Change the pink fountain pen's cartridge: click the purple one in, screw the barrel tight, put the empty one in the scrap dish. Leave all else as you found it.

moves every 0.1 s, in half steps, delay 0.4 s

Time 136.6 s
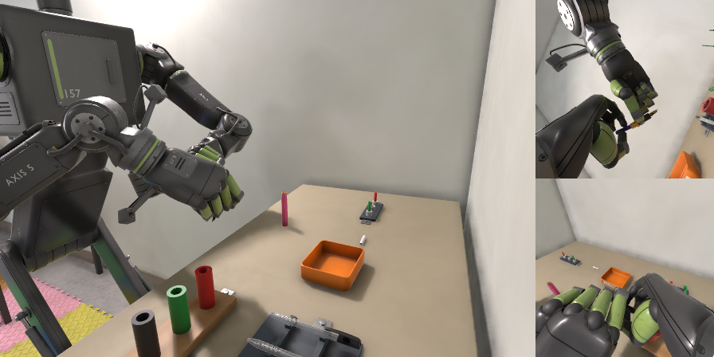C516 R478542366520583552593500464000t514537606i519556608m506545563r490543556l478541551e377539341 L481535373592533477485581557006t511469606i518439609m507455563r490458557l478458551e473525462

L501494512r500500502l500500502
L502496510r500500502
Lr500500502
Ll501500501
Lr500501501
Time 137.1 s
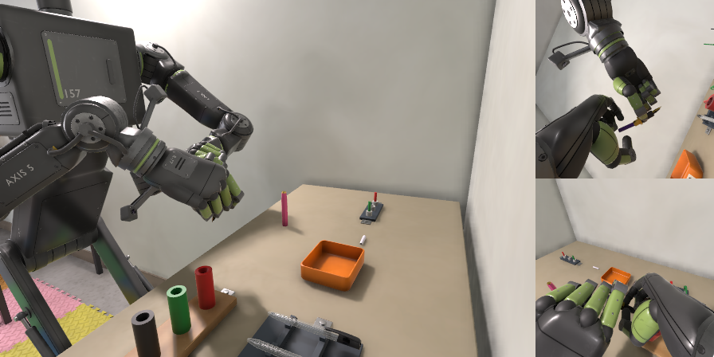C516 R478542366520583552593500464000t514537606i519556608m506545563r490543556l478541551e377539341 L482534375592533477485581557017t516476606i517430607m506456573r490459564l478460557e474524464

Lr500501501
Rt504516490 Ll500501501
hold
hold
L497500503
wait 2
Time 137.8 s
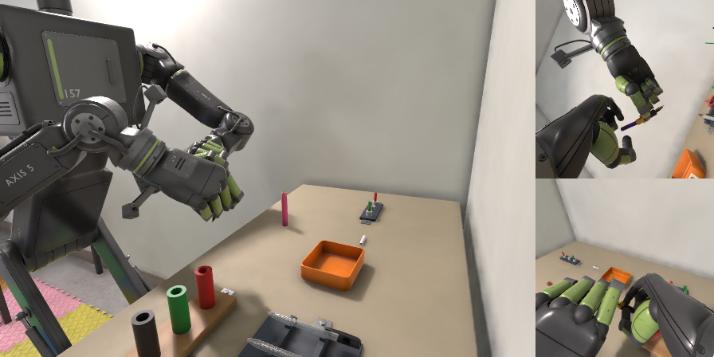C516 R477542366520583552593500464000t514537606i519556608m506545563r490543556l478541551e377539341 L482534376592533477485581557017t516476606i517430607m506456574r490460566l479461559e474524465

hold
R498498502504498501500 L498498502501504494500
R498494502509498504500 L498494502504508489500
R498494502511496506500 L498492502505510485500
R497494505511494506500 L498490502504510483500
